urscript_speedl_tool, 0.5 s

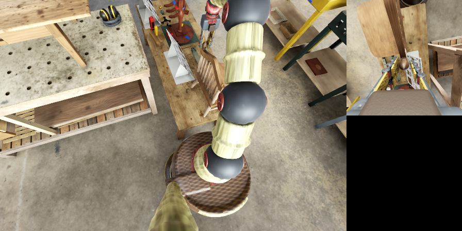R 198 719 756, 0 100 0, -99 0 -17, 36. Base. Camera 1236, 0 93 36, 100 0 0

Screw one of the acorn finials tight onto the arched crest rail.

speedl(in_tool([0.000, -0.001, -0.001, 0.00, 0.01, -1.86]), a=5)
rq_move(186)
set_base([0.000, 0.000, 0.000])
